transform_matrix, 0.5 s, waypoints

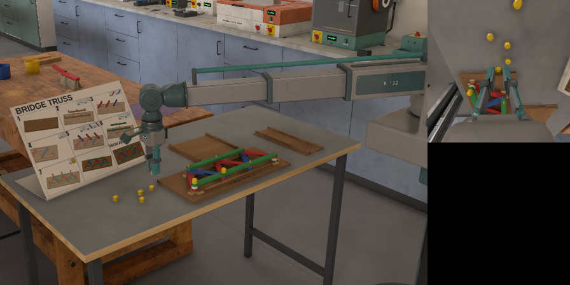R 539 751 90, 0 0 -100, 100 0 0, 15. Base. Camera -697 1589 790, 69 -61 -38, -66 -75 1
matrix: 0.000 1.000 0.002 0.539 1.000 0.000 0.004 0.751 0.004 0.002 -1.000 0.090; gripper: 0.015
base: 0.000 0.000 0.000

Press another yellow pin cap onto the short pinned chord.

matrix: 0.001 1.000 0.002 0.550 1.000 -0.001 0.001 0.611 0.001 0.002 -1.000 0.089; gripper: 0.000
